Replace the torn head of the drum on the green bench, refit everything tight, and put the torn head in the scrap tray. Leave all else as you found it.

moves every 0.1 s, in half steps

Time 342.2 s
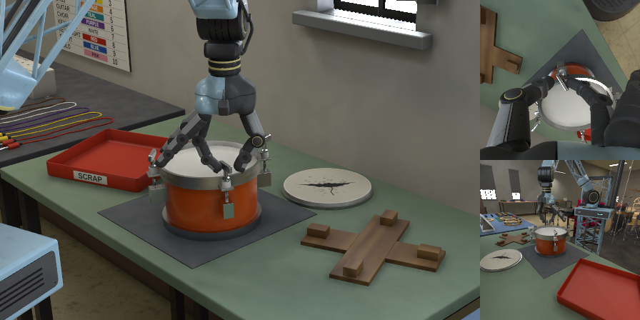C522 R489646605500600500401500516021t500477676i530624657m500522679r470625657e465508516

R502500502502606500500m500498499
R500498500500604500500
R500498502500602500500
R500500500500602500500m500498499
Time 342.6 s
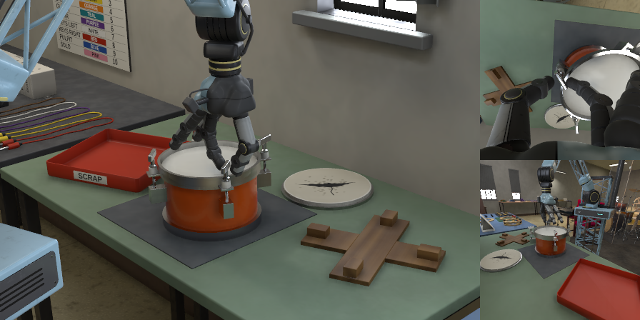C522 R489646605500600500437500578021t500477676i530624657m500521678r470625657e457504522

R500500500500602500500m500498499
R500500500500602500500
R500498500500602500500m500498500e470490524
R500498500500602500500
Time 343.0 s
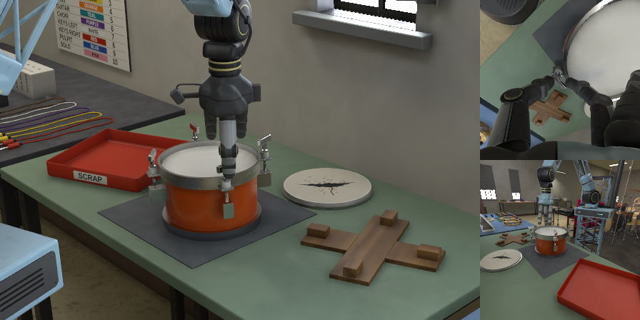C522 R489646605500600500504500600020t500477676i530624657m500521678r470625657e450501527

R502500498500602500500
R500500500500602500500
R500500500500602500500
R498500500500602500500
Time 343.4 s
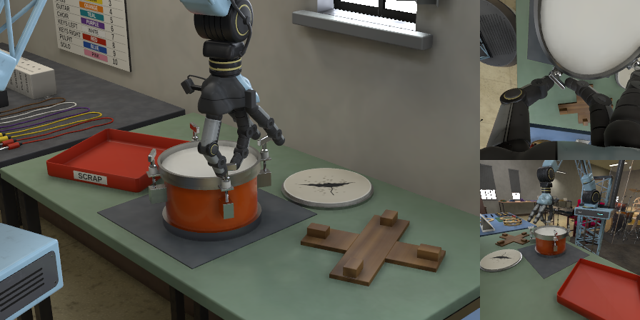C522 R489646605500600500562500579020t500477676i530624657m500520678r470625657e444500532

R498498500500590500500t500501500m500501500
R498488502500526500500
R500476502500454498500e506494477
R500470500500410498500t500502500
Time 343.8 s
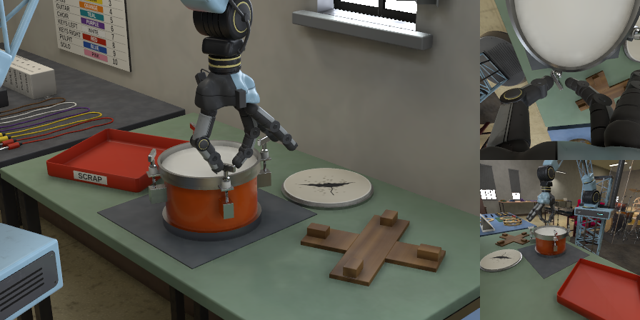C522 R489644605500600500583500556021t500476676i530624657m500520678r470625657e441498533

R500468498500400500500
R500476500500400500500t500501500
R500486500498400500500
R500498500498398500500
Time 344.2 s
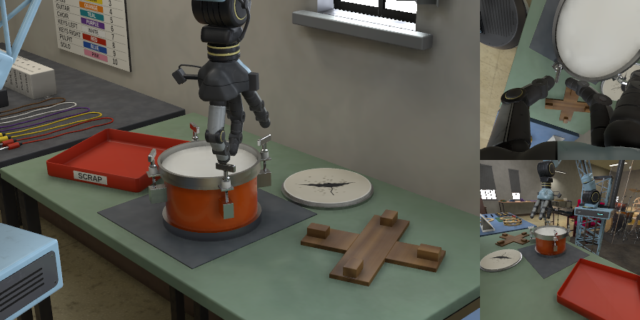C522 R489639605501600500528500596019t500478676i530624657m500520678r470625657e444498527

R500500500498398500500t500499500
R500500498500398500500
R500500498500398500500e537512471
R500502500500398500500
